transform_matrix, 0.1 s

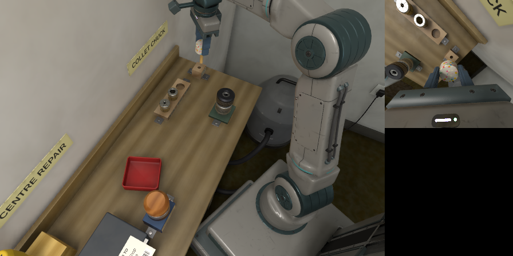R 551 -90 138, 1 0 -100, 93 -37 1, 43. Camera 94 375 695, 38 -37 -85, -66 -75 3
matrix: 0.372 0.928 0.007 0.551 0.928 -0.372 -0.002 -0.090 0.001 0.007 -1.000 0.138; gripper: 0.043

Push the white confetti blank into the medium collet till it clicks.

matrix: 0.373 0.928 0.006 0.507 0.928 -0.373 -0.001 -0.076 0.001 0.006 -1.000 0.162; gripper: 0.033
